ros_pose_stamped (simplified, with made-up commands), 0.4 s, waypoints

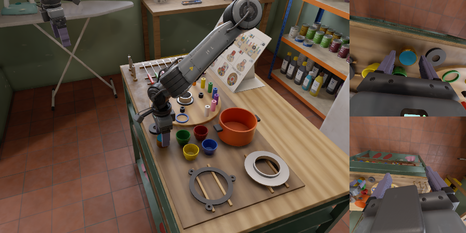R 554 -106 318, 0 0 -100, 0 -100 0, 94. L 389 346 50, 0 0 -100, -27 -96 0, 64. Base. Camera 745 921 735, -44 -61 -65, -81 58 0
right_pose: {position: {x: 0.5542, y: -0.1061, z: 0.3177}, orientation: {x: 1.000, y: 0.000, z: 0.000, w: 0.000}}
right_gripper: {position: 0.0940}
left_pose: {position: {x: 0.3888, y: 0.3464, z: 0.0497}, orientation: {x: 0.991, y: -0.136, z: -0.001, w: 0.001}}
left_gripper: {position: 0.0638}
base: {forward: 0.0000, left: 0.0000, turn_left: 0.000}

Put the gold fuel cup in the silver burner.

left_pose: {position: {x: 0.3887, y: 0.3463, z: 0.0500}, orientation: {x: 0.991, y: -0.136, z: 0.000, w: 0.001}}
left_gripper: {position: 0.0568}
